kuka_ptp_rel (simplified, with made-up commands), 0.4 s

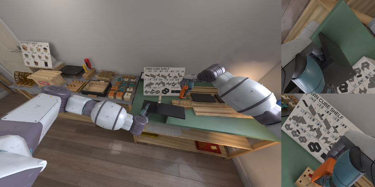R joints 62 50 -51 102 54 -67 23, 739 -242 246, 0 0 -100, 94 34 0, 35, tips 21 30 153, 30 85 155, 6 85 154. L joints 75 39 -111 121 -5 -68 -83, 595 30 126, 96 -29 0, 0 0 100, 50, tips 21 -23 154, 30 -93 154, 6 -94 154. Torso joints 552. Base. Camera 132 13 754, 70 12 -71, 17 -99 0

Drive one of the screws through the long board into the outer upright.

R: PTP_REL {A1 1.68, A2 0.22, A3 0.54, A4 0.63, A5 1.37, A6 -2.00, A7 0.02}
R: GRIP(20.7)
L: PTP_REL {A1 -0.04, A2 -0.03, A3 -0.01, A4 -0.08, A5 0.02, A6 0.05, A7 0.01}
L: GRIP(50.4)
